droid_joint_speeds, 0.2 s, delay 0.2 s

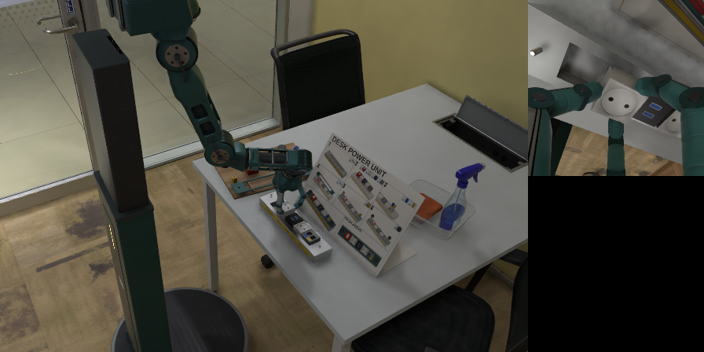R joints 20 11 71 35 -99 66, 408 -59 69, 0 -2 -100, 7 -100 2, 42, tips 0 -24 150, 28 16 152, -27 16 152. Torso joints 824. Base. Camera -359 -1269 1323, 38 69 -62, 88 -47 2

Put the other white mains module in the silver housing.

[0.00, 0.03, -0.13, -0.01, 0.08, -0.05, 0.82, 0.000, 0.000, 0.000, 0.000, 0.000, 0.000, 0.000, 0.000, 0.000, 0.000, 0.000, 0.000, 0.00]
